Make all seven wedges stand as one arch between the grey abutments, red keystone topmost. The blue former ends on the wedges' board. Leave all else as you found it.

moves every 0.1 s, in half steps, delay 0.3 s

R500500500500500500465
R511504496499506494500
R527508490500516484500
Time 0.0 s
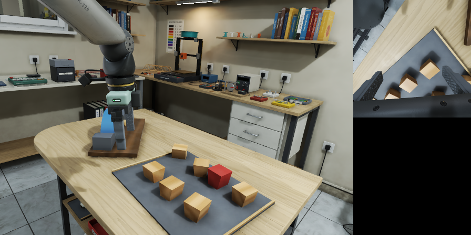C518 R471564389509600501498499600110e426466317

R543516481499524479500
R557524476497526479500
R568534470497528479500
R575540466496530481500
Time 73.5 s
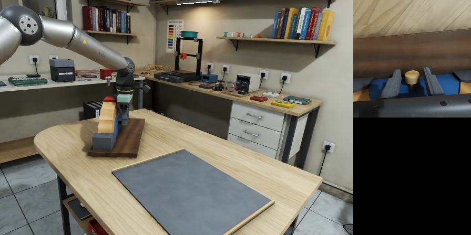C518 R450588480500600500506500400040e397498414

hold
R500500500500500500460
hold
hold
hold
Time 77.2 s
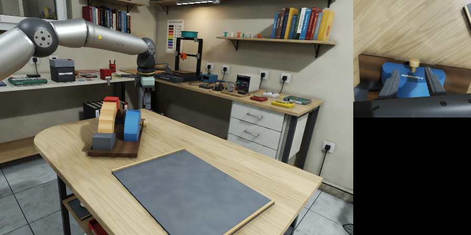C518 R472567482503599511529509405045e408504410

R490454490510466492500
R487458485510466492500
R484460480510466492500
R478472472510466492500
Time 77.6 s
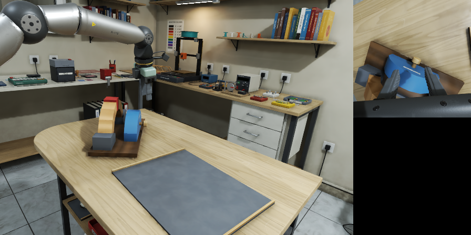C518 R471556480505598521554514417045e405495403

R472486469508466492500
R471506473508466492500
R473526482508466492500
R480538489508466492500
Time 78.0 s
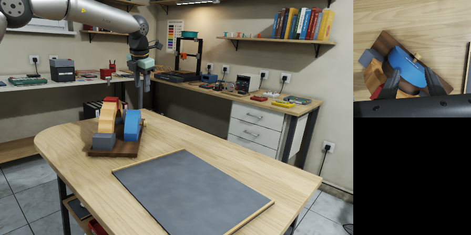C518 R468548476505595530575516436045e402486394

R484542498509468490530
R488540506509468490500
R491536510509466490500
R495532511511466488500
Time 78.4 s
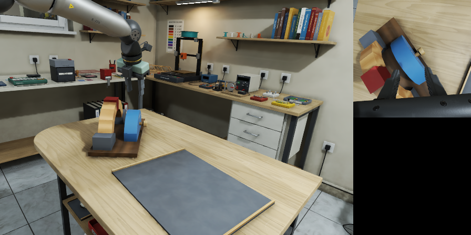C518 R462553471503593537590514459045e399481386

R497528514511468488500
R497524514511468488500
R499520514511470488500
R499512506508482494500
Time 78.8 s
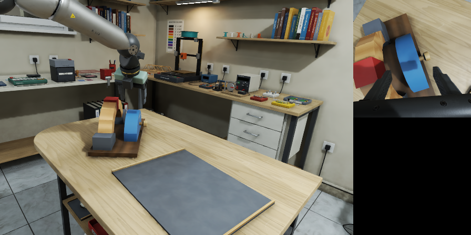C518 R460561473500590544599507485075e402482383

hold
hold
hold
R497520512
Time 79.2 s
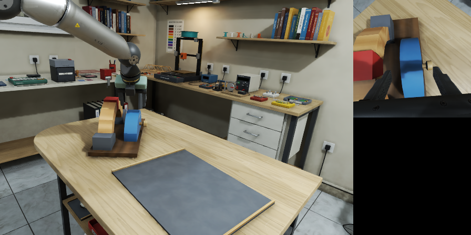C518 R459565476498587550600500505075e407484381

R497540522
R498546526
R499540522
R498532518
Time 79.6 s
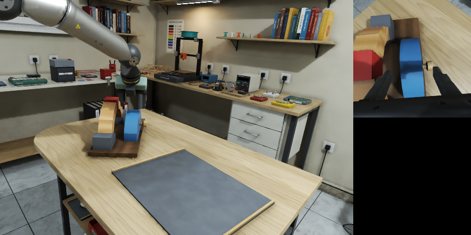C518 R459567477497586550600500506075e407485381

R499524512
R501514506
R499508504
hold
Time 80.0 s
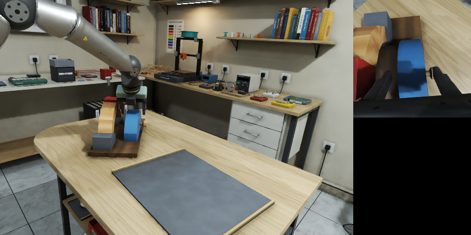C518 R459576482497587550600500506075e411489386

hold
R500500500500500500460
R500500500500500500460
R500500500500500500460
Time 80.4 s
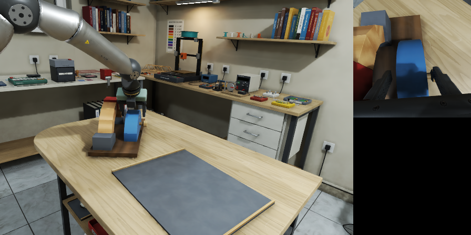C518 R459578483497587550600500505075e411490387

R500500500500500500490
R500500500500500500490
R500500500500500500490
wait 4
R510496484500502500500
R520490466500504500500
R528486447500508500500
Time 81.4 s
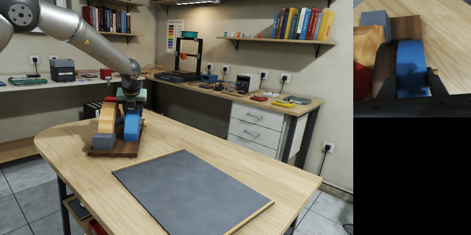C518 R459578483497587550600500505050e411490387

R533484436500512500500
R540482421500514500500
R547482412500512500500
R549484409500512500500
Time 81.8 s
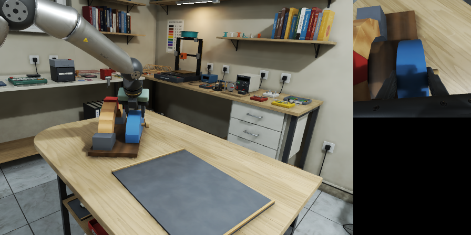C518 R462577476499587550600500502050e411488383

R550488407500514500500
R550488405500512500500
R548490404500512500500
R550494405500514500500
